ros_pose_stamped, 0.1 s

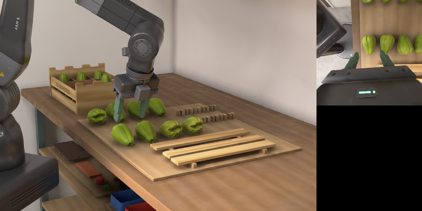R 204 -333 103, 22 31 -92, 82 -57 0, 64. Camera -1004 -939 505, 88 38 -27, 40 -92 1
pose: {position: {x: 0.2041, y: -0.3327, z: 0.1025}, orientation: {x: -0.869, y: -0.455, z: -0.172, w: 0.089}}
gripper: {position: 0.0637}

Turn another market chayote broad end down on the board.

pose: {position: {x: 0.2081, y: -0.3279, z: 0.0869}, orientation: {x: -0.865, y: -0.452, z: -0.193, w: 0.100}}
